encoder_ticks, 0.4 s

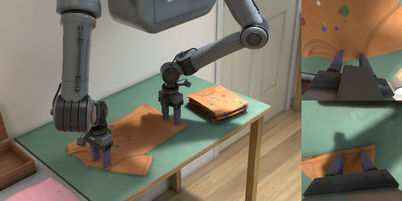R joints -26 26 -25 100 -22 -64 -39, 186 -207 21, 0 0 -100, -100 -6 0, 51. L joints -25 27 -35 101 -13 -65 -31, 165 171 21, 1 0 -100, -100 -6 -1, 51. Torso joints 637. Base. Camera -930 877 973, 66 -58 -49, -68 -73 -5
1754,2341,1759,3190,1796,1318,1608,51,1767,2359,1648,3201,1897,1313,1690,51,637,0,0,2048

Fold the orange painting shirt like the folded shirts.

1758,2342,1753,3181,1802,1323,1606,48,1769,2351,1656,3190,1885,1315,1690,51,637,0,0,2048
